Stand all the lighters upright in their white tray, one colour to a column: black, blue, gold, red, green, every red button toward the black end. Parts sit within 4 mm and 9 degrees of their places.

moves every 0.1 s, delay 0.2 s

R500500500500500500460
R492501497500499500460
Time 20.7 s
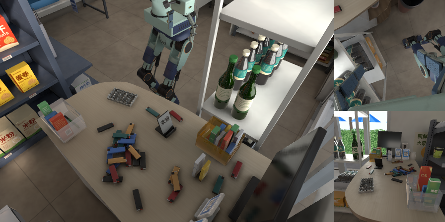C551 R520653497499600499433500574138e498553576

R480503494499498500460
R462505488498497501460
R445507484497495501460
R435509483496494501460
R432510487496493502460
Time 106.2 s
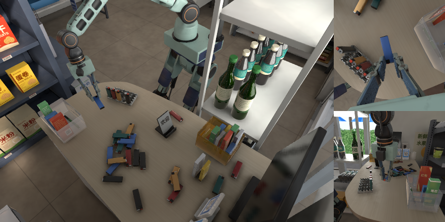C551 R417687432513599493417507445022e465589495

R496494527537504520500e522518454
R496503528536504521500
R496513525535503521500
R497521521534502522500
R499531514532501521500
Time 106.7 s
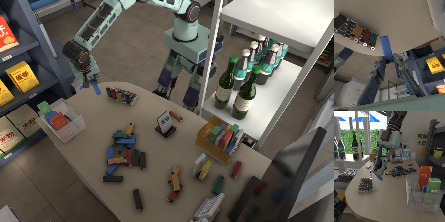C551 R415680445483582555409509459022e477600471

R500536507527500518500
R500530503516499511500
R500517500505499504500
R500508501500500501500
R500507500500500500518
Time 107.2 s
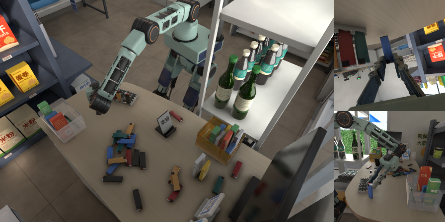C551 R414695450466542584407500463022e482628456

R500505500
hold
hold
hold
hold
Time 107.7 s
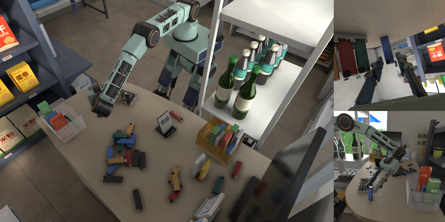C551 R414698450466542584407500463041e482629456

R499496500493500497500
R497493500485500494500
R497491503474501489497
R499493504465501485500
R499492505459501483500
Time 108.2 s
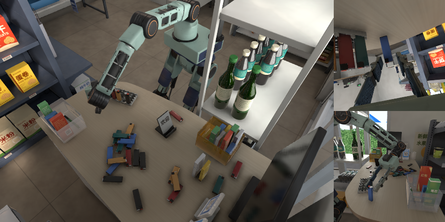C551 R413696450471562573407500463040e479612462

R500493505457500482500
R499494505457500482500
R499495506458501482500e483468578
R498497505465501486500e486484561
R497498503476501490476e487496543
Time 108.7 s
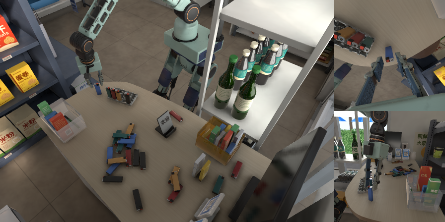C551 R413693454497600506407500463038e469580502

R498500501487500494500
hold
R501501500499500499500
hold
hold
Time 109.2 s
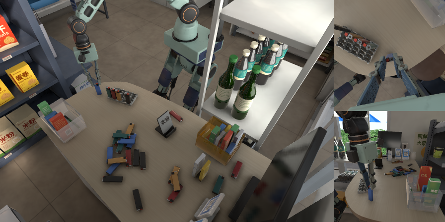C551 R413692454506598483407499463021e466579514

hold
R500500500500500500490
hold
hold
hold
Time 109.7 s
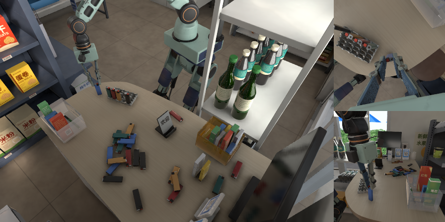C551 R413692455506598482407499463021e466579515

hold
R500491500
R501478500500502500500
R505457500499507501500
R513442499497513501500
R531444496495520501500
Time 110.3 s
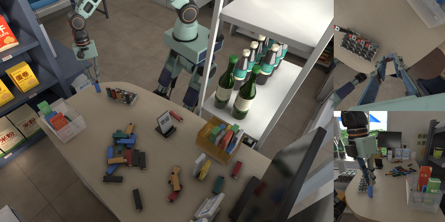C551 R414682455505598481405498468021e471574516

R548460494494524501500
R561481493494526500500
R565501492493526499500
R554526493492525498500
R540544494492523498500
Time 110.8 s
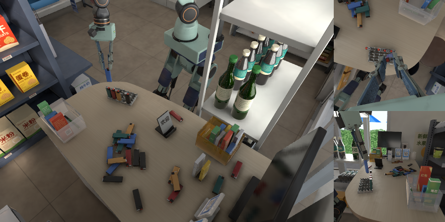C551 R440666451491595470401495513020e503555521

R520547489494517498500
R504540484496510499500
R497526485
R497512490
hold
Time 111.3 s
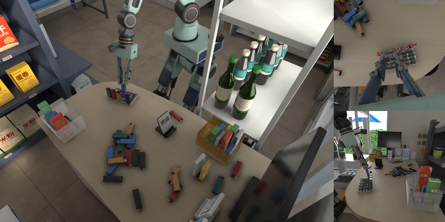C551 R450687444484592464408499539020e498557515

R499500499500500500500
hold
hold
R500501500
R500502500500500501500
R500502500501501501500
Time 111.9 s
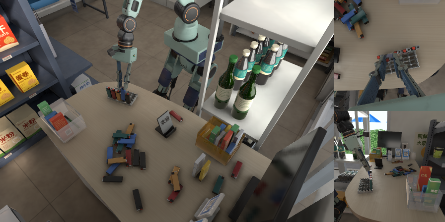C551 R450687443484592464408499539020e497558514

R501503501
R501504501
R500504500502500499500
R499503497505500498500
R498503495506500498500
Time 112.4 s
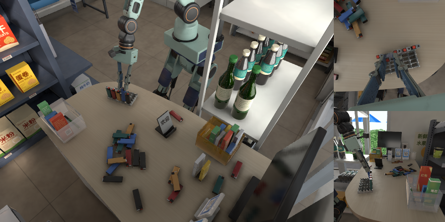C551 R450689443484592466408498540020e497558512

R498503495506500498500
R498502496505500498500
R499502496505500498500
R499503496506500498500
R499502497504500499500
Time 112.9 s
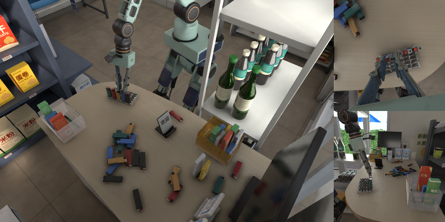C551 R449690441488596476408498540020e496561505

hold
hold
R500502500500500500510
R500501500501500500508
R500502500
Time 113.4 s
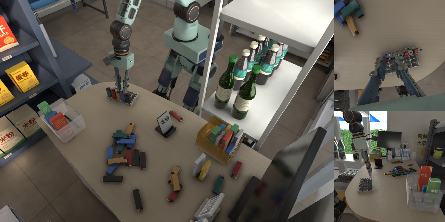C551 R448691440489597479408498540021e496562502

hold
R500500500
R500492500499500500500
R500486496499502500503
R499488482501512499500
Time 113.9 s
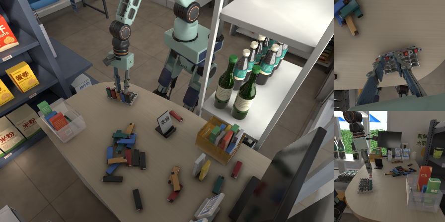C551 R448689440489597480408498539029e497561503

R499495466502521497500
R499506455502527497500
R497513452502531497500
R497517447501534498500
R497517445501535499500
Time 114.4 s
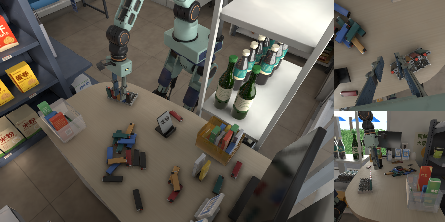C551 R447688422487598487431501573034e498568487

R498517444500537500500
R498518443500537501500
R497521446500535502500
R497521455499528502500
R499517474499516502500
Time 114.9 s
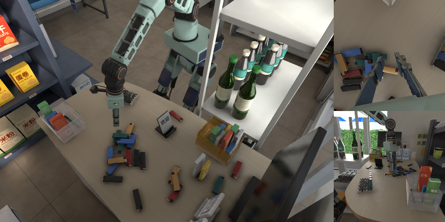C551 R445698391483599500493499600034e501595459

R499510493499505501500
R499504500
hold
hold
hold
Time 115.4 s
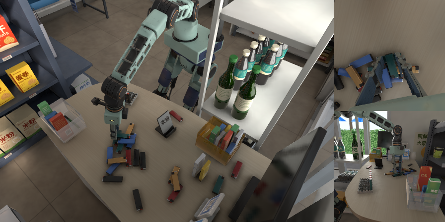C551 R445704385482598502507500600034e501605453

R500500501499501500500
R500502500500504500500
R500504499500506500500
R500506499500504500500
R500506500
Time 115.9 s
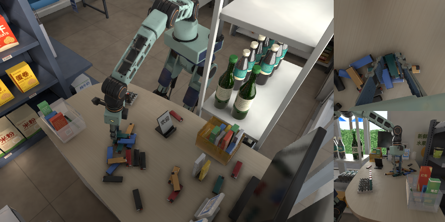C551 R445704385482598502512500599034e501606453

R500505500
R500506500
hold
hold
R500500500
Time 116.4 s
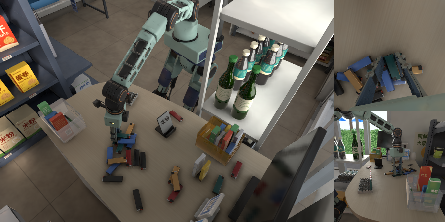C551 R445707385482598502513500599034e501607452

hold
hold
hold
hold
hold
R500500500500500500480
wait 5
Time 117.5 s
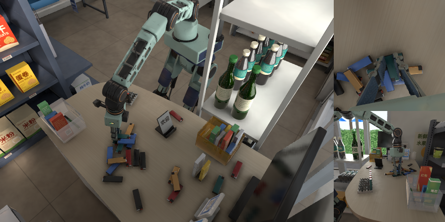C551 R445707385482598502513500599023e501607452

hold
hold
R500491500
R497483504
R485485524500502500500
R472494545500503500500
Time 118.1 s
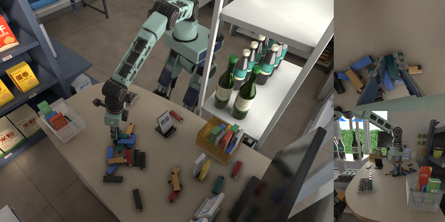C551 R445703385482598502513500599022e501605453

R465500555500504499500
R464504557500504499500
R466509553501504500500
R470512547501503500500
R482513528
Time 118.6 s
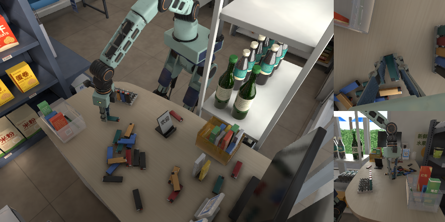C551 R428704413483599503520501598022e494592464

R494511509
R501509500
R501506498500500501511
R500504500
hold
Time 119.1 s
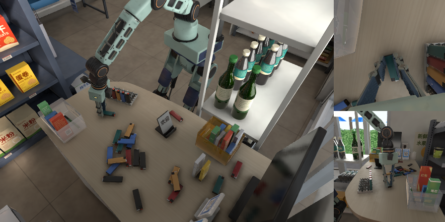C551 R423709420483598503521500598024e491593465

hold
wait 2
R500494500
R502487500500500501500
R515484497502500508500
R529486494503500515500
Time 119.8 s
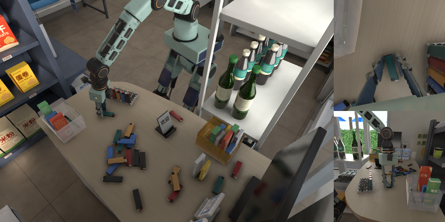C551 R423708420482598503521501598034e492591466

R534493491504500517500
R528500494504500515500
R517506496502500509500
R506506499501500503500
R499504501
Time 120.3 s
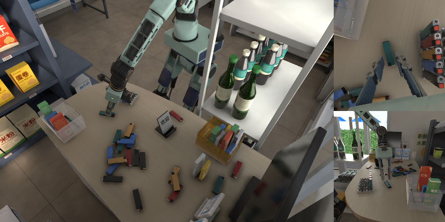C551 R437705417460591508521500598034e517588459

R500502500
hold
hold
R501505499500499500500
R502510499500498500500
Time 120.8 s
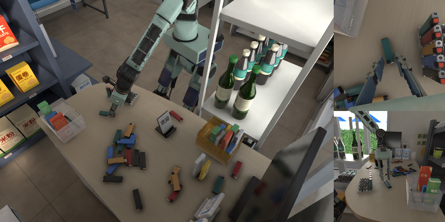C551 R438706417459591509521500598034e517589458

R501510500
R500507500500499500480
R500504500
hold
hold
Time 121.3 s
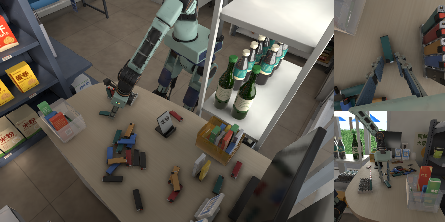C551 R438710417458591508519500598032e517591457

hold
hold
R500499500
R500492500
R500484500502498501500
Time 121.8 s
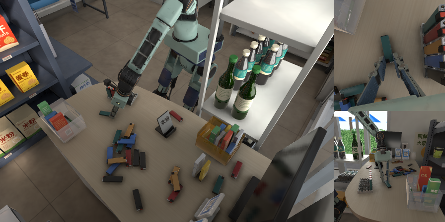C551 R438710417458591508519500598022e517591457

R501481501511488501500
R502483501520476501500
R503487500525471500500
R503491501528471499500
R503494501529471498500
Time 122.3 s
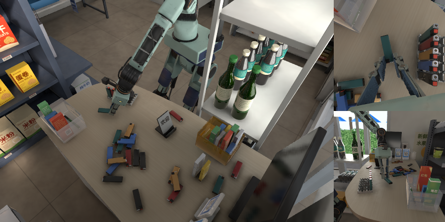C551 R439702417455588515495480598022e519589458

R502495502529471497500
R503494502529472495500
R503495502530474493500
R502495501531475492500
R502495501531476491500
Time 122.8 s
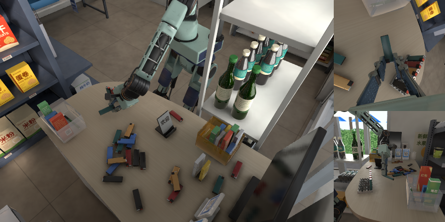C551 R441698418447577534446438556022e518596453

R503495501532476490500
R502495502532477488500
R502495502533479487500
R502495502532481486500
R503495502533482484500
